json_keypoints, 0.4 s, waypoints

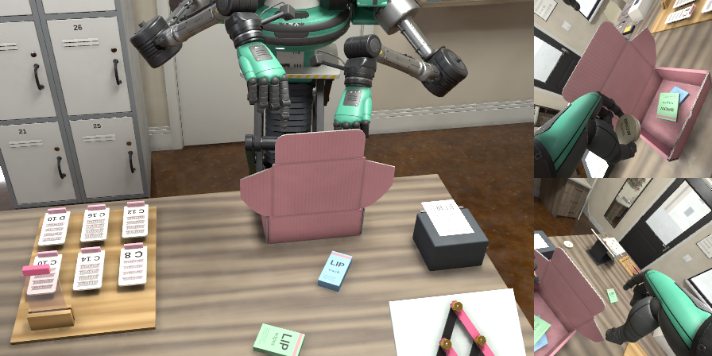R 610 -42 334, 16 3 -99, 86 49 15, 53, tips 15 1 125, 15 94 126, 6 43 74, -10 40 66, -21 39 60. L 504 125 185, 5 13 -99, -94 34 0, 31, tips 15 -14 124, 15 -75 125, 6 -45 62, -10 -43 56, -22 -42 51. Base. Camera 1628 -25 937, -80 -2 -60, -3 100 0
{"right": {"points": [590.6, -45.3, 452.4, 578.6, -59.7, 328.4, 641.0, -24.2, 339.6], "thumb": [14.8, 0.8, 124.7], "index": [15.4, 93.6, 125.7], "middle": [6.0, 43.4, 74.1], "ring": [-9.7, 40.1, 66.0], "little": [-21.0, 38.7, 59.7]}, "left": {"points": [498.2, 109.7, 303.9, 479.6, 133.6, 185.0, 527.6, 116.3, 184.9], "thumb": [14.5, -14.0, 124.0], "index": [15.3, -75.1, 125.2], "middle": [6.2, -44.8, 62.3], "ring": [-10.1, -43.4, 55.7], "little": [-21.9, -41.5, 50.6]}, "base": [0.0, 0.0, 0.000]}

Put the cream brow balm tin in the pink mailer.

{"right": {"points": [596.0, -44.7, 441.2, 586.6, -60.3, 317.1, 649.1, -24.6, 329.3], "thumb": [14.9, 0.6, 124.6], "index": [15.4, 93.7, 125.7], "middle": [6.0, 44.1, 73.4], "ring": [-9.8, 40.3, 65.6], "little": [-20.7, 38.6, 59.7]}, "left": {"points": [527.9, 17.0, 241.1, 512.4, 35.3, 122.2, 547.4, 30.2, 122.1], "thumb": [14.9, -26.9, 123.2], "index": [16.5, -62.6, 123.2], "middle": [6.2, -44.8, 62.4], "ring": [-10.3, -43.7, 55.5], "little": [-21.1, -40.7, 51.2]}, "base": [0.0, 0.1, 0.000]}
